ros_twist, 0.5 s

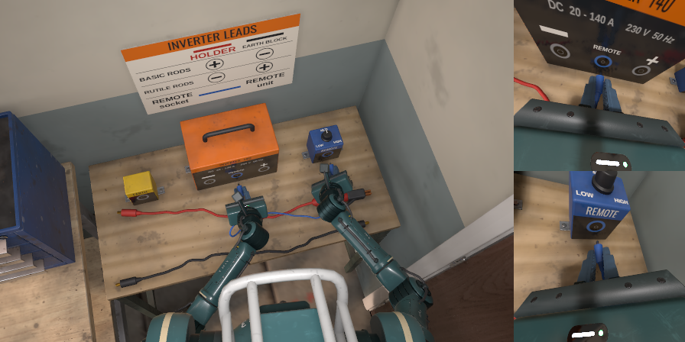R 601 -181 60, 77 -15 -62, 22 -85 48, 14. L 534 97 65, 80 20 -57, 24 -97 0, 14. Base. Camera 31 51 1464, 38 0 -93, 0 -100 0

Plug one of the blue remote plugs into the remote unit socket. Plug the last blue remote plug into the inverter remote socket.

right_twist: {linear: {x: 0.056, y: 0.009, z: 0.004}, angular: {x: 0.00, y: 0.00, z: 0.00}}
right_gripper: {position: 0.000}
left_twist: {linear: {x: 0.054, y: 0.012, z: -0.002}, angular: {x: 0.00, y: 0.00, z: 0.00}}
left_gripper: {position: 0.000}
cmd_vel: {linear: {x: 0.000, y: 0.000}, angular: {z: 0.000}}
